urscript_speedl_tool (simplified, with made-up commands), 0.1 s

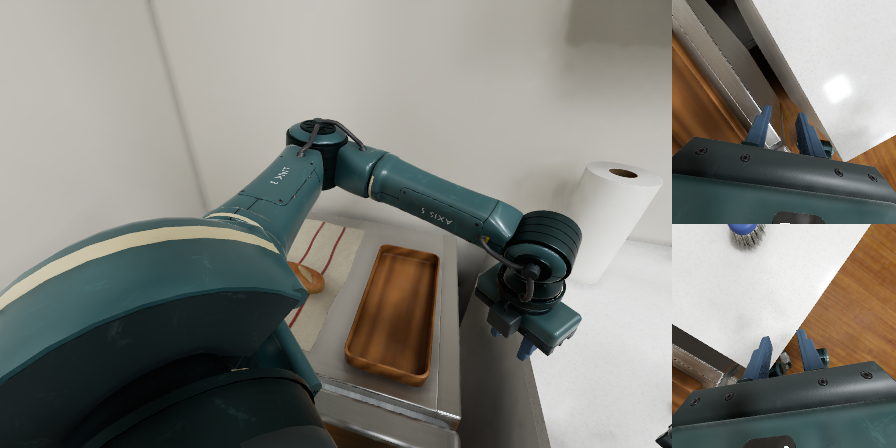R 366 401 95, 21 97 12, 47 1 -88, 35. L 266 402 283, 22 97 13, 47 1 -88, 35. Base. Head 58 34. Camera 1372, 0 56 83, 100 0 0

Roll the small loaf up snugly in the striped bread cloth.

right: speedl(in_tool([0.000, 0.000, 0.000, 0.00, 0.00, 0.00]), a=5)
right: rq_move(173)
left: speedl(in_tool([0.000, 0.000, 0.000, 0.00, 0.00, 0.00]), a=5)
left: rq_move(174)
set_base([-0.097, 0.106, 0.52])
set_head([0.00, 0.00])
